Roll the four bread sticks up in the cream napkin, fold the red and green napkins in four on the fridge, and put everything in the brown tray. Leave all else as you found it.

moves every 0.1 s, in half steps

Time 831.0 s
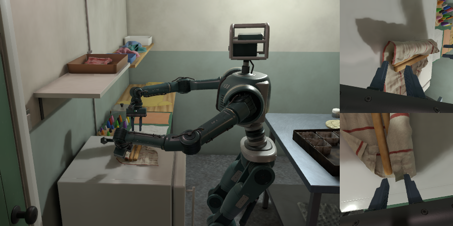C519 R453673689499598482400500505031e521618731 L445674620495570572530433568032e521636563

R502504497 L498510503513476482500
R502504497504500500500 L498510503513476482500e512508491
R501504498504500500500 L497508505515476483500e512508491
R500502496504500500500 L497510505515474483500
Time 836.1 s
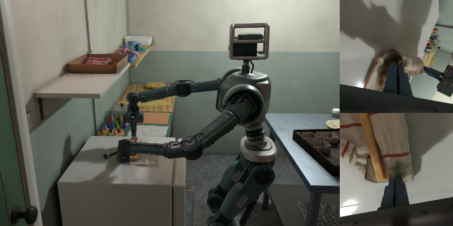C519 R449680688500599489400500505002e520619718 L443683630486557581490418556002e523643567

R504494500 L504492498
R506490501 L506488494
R508490502 L509486493
R511494502 L510488494
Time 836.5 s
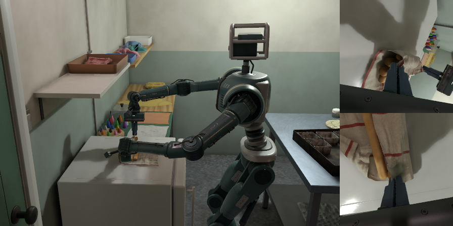C519 R450678689500599489400500505002e520619722 L444680629486557581490418556002e524643564

R512496500 L512494495
R513500501 L512498495
R515502502 L514500496
R517504503 L515500495
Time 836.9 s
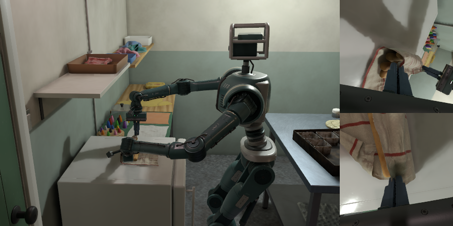C519 R453678689500599489400500505002e520619727 L447680628486557581490418557002e526643561

R516504500 L516502493
R513504501 L514502496
R511504502 L509502496
hold
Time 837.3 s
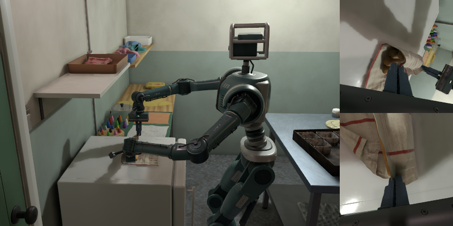C519 R456679689500599489400500505002e521620731 L449680627486557581490418556002e529643559

hold
hold
hold
R503502499 L503502499
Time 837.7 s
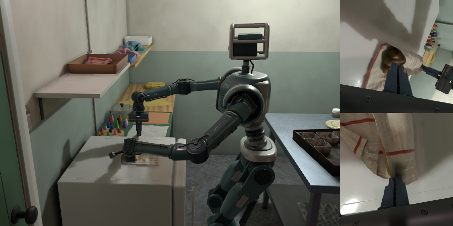C519 R456679689500599489400500505002e521620731 L449680627486557581490418556002e529643559

R504504500 L504504500
R506508501 L505506499
R506510501 L506506497
R507510500 L507506495
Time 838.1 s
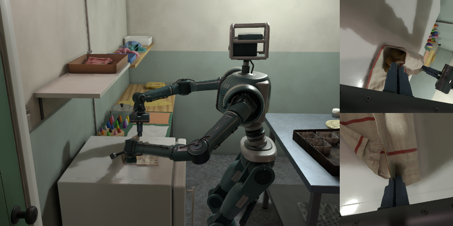C519 R457681689500599489400500505002e521620733 L451681627486557581490418556002e529644558

R507510500 L507506495
R508512502 L507508495
R508516502 L506508497e506496490
R508516502 L505506496
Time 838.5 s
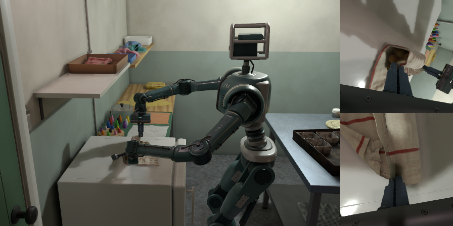C519 R459681689499599489400499505002e522621734 L453682627486557581490418556002e531644557

R507518504 L502506497
hold
hold
L499500497
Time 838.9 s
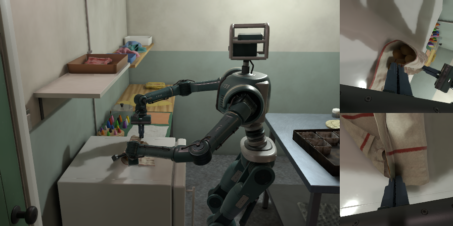C519 R459683689500599489400500505002e522622735 L453683626486557581490418556002e531644556

hold
hold
R502500501502500501510 L499500497500500500510
R503500499502500501509 L499500497500500500508
R504500500
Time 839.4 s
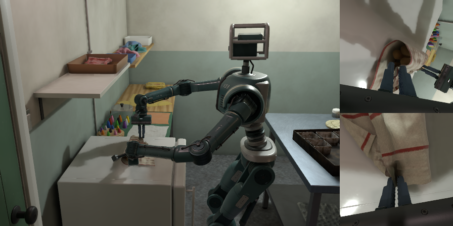C519 R460683689499599490400500505011e522622735 L453683626486557581490418556010e531644556

R505500499500500500507 L500498500500500500506
R507500500
R507500500500500500506 L500498500500500500506
R506500501
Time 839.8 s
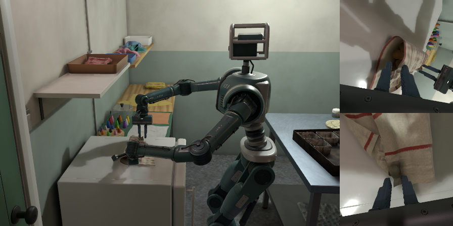C519 R461683689499599490400500505021e523622737 L453683626486557581490418556019e531644556

R504500500
hold
hold
hold
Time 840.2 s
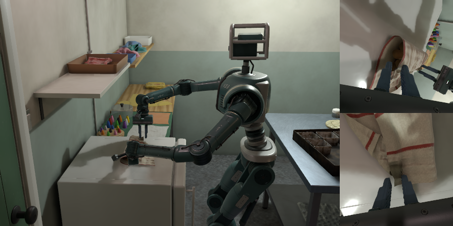C519 R462683689499599490400500505021e523622737 L453682626486557581490418556019e531644556

R502490501497500501503 L502494489500500500503
R502478504496500500506 L501486478500500500508
R505468507491500499500 L502480469
R507468509490500501500 L505480468499500502500
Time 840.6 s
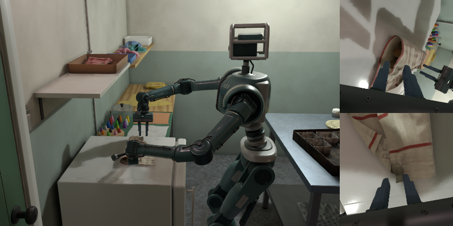C519 R462679690499599486400500505027e524621740 L453680622486557581490418556027e532642554

R505478507490500501500 L505484475496508507500
R503488506491498499505 L505488484495516513505
R503494506491498499500 L503490490492522518500
R503496506493500500500 L504492493489524519500
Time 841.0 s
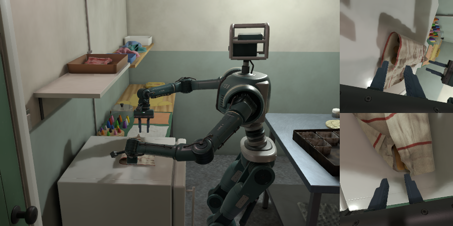C519 R463676691499598479400500504032e525621745 L454677618488559580503420560032e533640552

R502496504493500500500 L504492493488524521500
R501496505491500499504 L504496493490524522504
R501498505491500499500 L504494493491524520500
R501498503493500500500 L503496495491524520500
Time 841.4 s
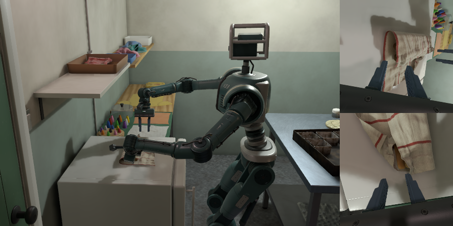C519 R464675693499596474400500504036e527622748 L455676616493564576526427564036e531639553

R501498503493500500500 L503496495490524522500
R502498504493500500505 L503496495490524522505
R502498504493500500500 L503496495489524519500
R501498503493500500500 L502498497489524519500
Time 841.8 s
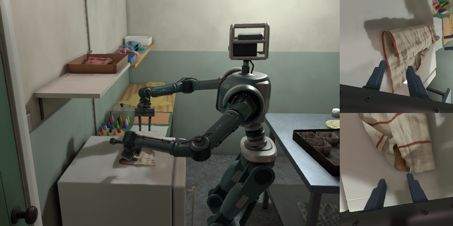C519 R464675693499595469400500504041e528623750 L456675615496569572548438562041e530638553

R500498504491500499500 L502500497491524520500
R502498504491500499504 L503498499490526522504
R502498504493500500500 L503498499491526520500
R502500504493500500500 L504498498492526518500e496488500
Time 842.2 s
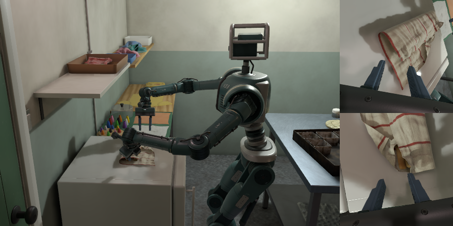C519 R464674694498593463400500504045e529624752 L456674615498574567568451555045e529637554

R502500504493500500500 L504500498492526518500
R502500504493500500503 L504500498492526518503
R503500502493500500500 L504500500493526517500
R503500502493500500500 L503500499493528517500
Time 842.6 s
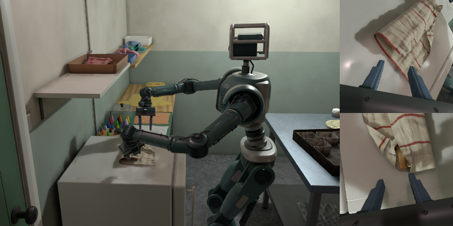C519 R465674695498591458400500504048e531625754 L457674614501578563583464543048e528635554

R502500504493500500500 L503500499492528518500
R504500505494500499503 L504500498492528518503
R505502503494500499500 L505500499493528517500
R503500502495500501500 L504500500494528518500
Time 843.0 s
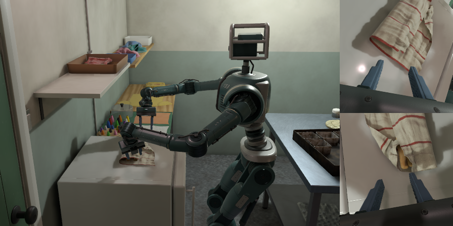C519 R466674695498589454400501504051e532627756 L458674614503581558594478526051e527634555

R503500502495500501500 L502500501494528518500
R505500503493500500503 L503500499492526518503
R505502503493500500500 L502500501492526518500
R503502502493500500500 L502500501493526517500
